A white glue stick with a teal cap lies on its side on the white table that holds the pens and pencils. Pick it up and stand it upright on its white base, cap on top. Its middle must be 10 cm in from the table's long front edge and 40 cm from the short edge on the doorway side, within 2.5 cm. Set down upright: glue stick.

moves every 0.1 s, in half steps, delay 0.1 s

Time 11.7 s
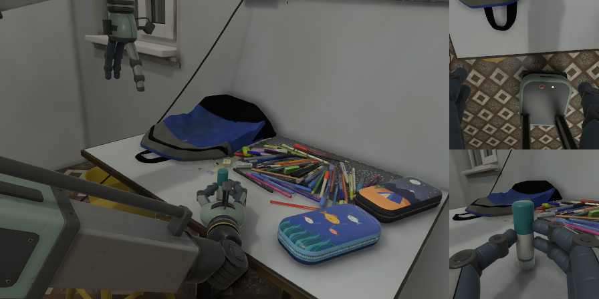C524 R507593410498501600600500502016t500484645i512517646m488517646e491579337 L445541443500600500566500425126t500575645i512426647m488426647e429486425

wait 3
R500500500t500509497i500492498m500492498
Rt500501500i500499500m500499500
Rt500498500i500502500m500502500
R500500497t500496500i500504500m500504500
R500498492t500491499i500509499m500509499
R500494483t500477499i500521499m500521499
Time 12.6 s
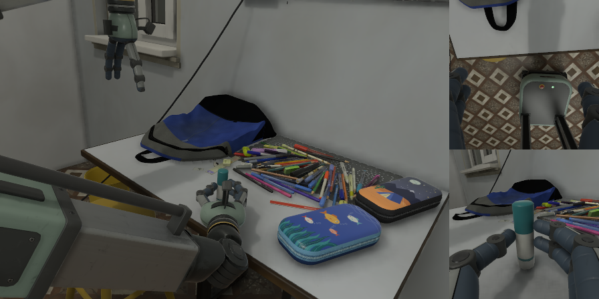C524 R507593410498501600600500502025t500479645i512521647m488521647e491579337 L446541443500600500566500425126t500575645i512426647m488426647e429486425

R499484466t500471500i500528500m500527500
R501476450t500477500i500522500
R502466435t500488500
R502458429
R502454429
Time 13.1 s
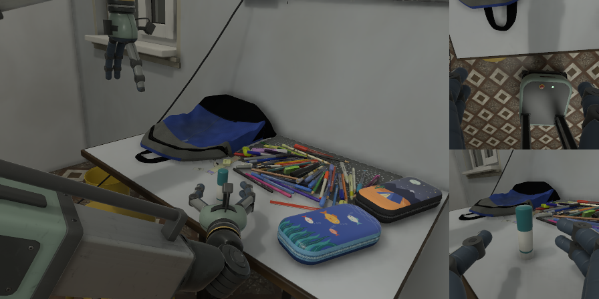C524 R507588399498501600600500502079t500452645i512547646m488547647e490574327 L446541443500600500566500425126t500575645i512426647m488426647e429486425

R502452438
R501460453
R501472467
R500484483
hold
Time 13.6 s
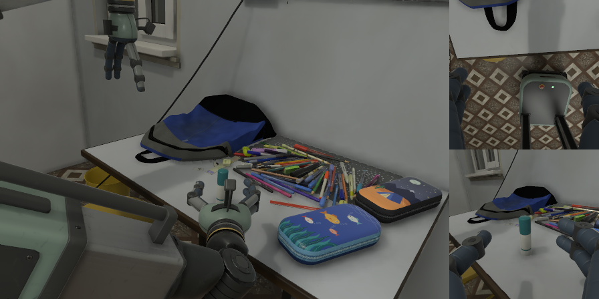C524 R507581390498501600600500502079t500451645i512548646m488547647e489568319 L446541443500600500566500425126t500575645i512426647m488426647e429486425

R500496500500500500500
R500498500
hold
hold
hold
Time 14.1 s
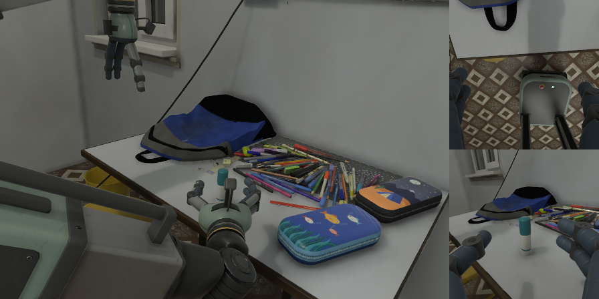C524 R507581389498501600600500502079t500451645i512548646m488547647e489567318 L446541443500600500566500425126t500575645i512426647m488426647e429486425

hold
hold
hold
hold
hold
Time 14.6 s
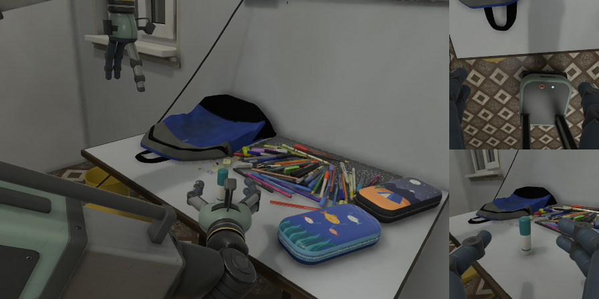C524 R507581389498501600600500502079t500451645i512548646m488547647e489567318 L446541443500600500566500425126t500575645i512426647m488426647e429486425

done
